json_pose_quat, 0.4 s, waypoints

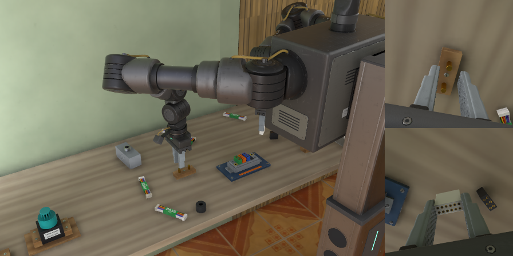R 389 -95 91, 0 0 -100, 54 -84 0, 33. L 423 287 63, -1 0 -100, 99 -11 -1, 26. Base. Camera -515 884 858, 70 -50 -51, -59 -81 -3
{"right": {"position": [0.389, -0.095, 0.091], "rotation": [0.000, -0.960, -0.280, -0.002], "gripper": 0.033}, "left": {"position": [0.423, 0.287, 0.063], "rotation": [0.003, -0.744, -0.668, 0.002], "gripper": 0.026}, "base": [0.000, 0.000, 0.000]}

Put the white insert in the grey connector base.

{"right": {"position": [0.338, 0.004, 0.091], "rotation": [0.000, -0.826, -0.563, 0.000], "gripper": 0.000}, "left": {"position": [0.422, 0.287, 0.063], "rotation": [0.002, -0.746, -0.666, 0.000]}}
